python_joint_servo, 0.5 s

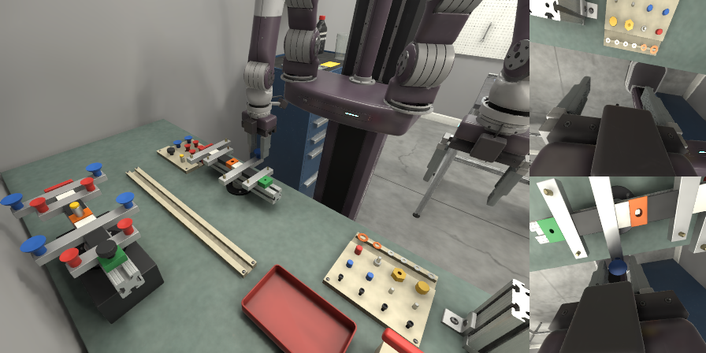R joints -14 18 36 109 0 18 14, 360 -111 108, -1 0 -100, 1 -100 0, 39. L joints 35 6 25 113 0 36 -35, 320 371 219, 0 1 -100, 0 -100 -1, 94. Torso joints 740. Base. Camera 837 317 501, -61 -51 -61, -66 75 3
right.servo_j([-0.253, 0.308, 0.630, 1.900, -0.003, 0.315, 0.251])
right.gripper.move(0.039)
left.servo_j([0.608, 0.096, 0.437, 1.972, -0.007, 0.630, -0.602])
left.gripper.move(0.094)
torso.move(0.740)
base.move(0.000, 0.000, 0.000)

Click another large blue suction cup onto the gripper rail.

right.servo_j([-0.240, 0.262, 0.607, 1.923, -0.006, 0.359, 0.249])
left.servo_j([0.607, 0.096, 0.438, 1.972, -0.007, 0.629, -0.602])
